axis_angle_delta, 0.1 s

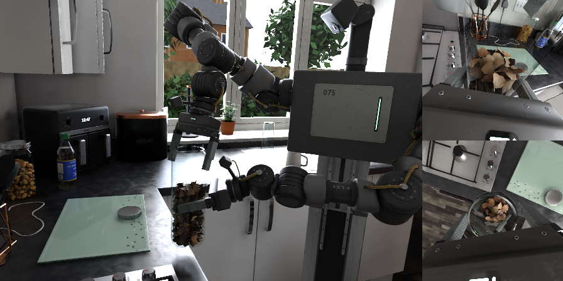R 478 -365 258, 34 -9 -94, -25 -97 0, 110. L 478 -372 147, 35 -89 -30, -93 -36 0, 91. Camera 1155 -1 473, -89 -40 -20, -41 91 4

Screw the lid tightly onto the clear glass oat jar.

right position: -0.2 0.1 0.6
left position: -0.1 0.1 0.3; rotation: -0.97 -0.22 0.09 0.3; gripper: 8.0
